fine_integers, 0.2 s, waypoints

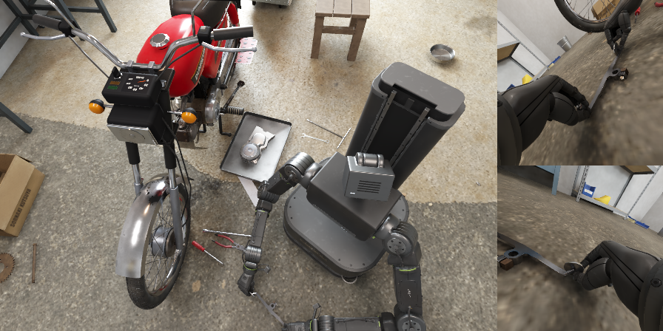R 517 -107 18, 15 38 -91, 98 3 17, 0, tips 13 36 102, 14 46 104, 6 38 53, -9 36 47, -18 35 43. L 511 107 33, 19 -24 -95, -74 60 -30, 5, tips 12 -29 105, 20 -46 105, 5 -48 105, -8 -36 47, -18 -35 43. Base. Camera 567 81 1551, -31 -37 -88, -67 74 -7
51663,-10658,1770,-20049,-21389,-5795,0,1306,3629,10196,1379,4584,10445,561,3788,5285,-868,3618,4707,-1828,3488,4302,51113,10651,3274,-12919,27494,-4592,521,1216,-2902,10459,2001,-4551,10542,501,-4814,10504,-848,-3609,4661,-1826,-3503,4279,0,0,0

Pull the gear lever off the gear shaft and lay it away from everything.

51669,-10655,1412,-20007,-21378,-5843,0,1511,6757,8081,2658,-226,5355,559,3787,5273,-805,3478,4726,-1796,3485,4305,51112,10555,2909,-12897,27505,-4600,0,1424,-4942,9651,1762,-3527,10153,454,-3731,9919,-895,-3557,4699,-1773,-3427,4348,2,21,11
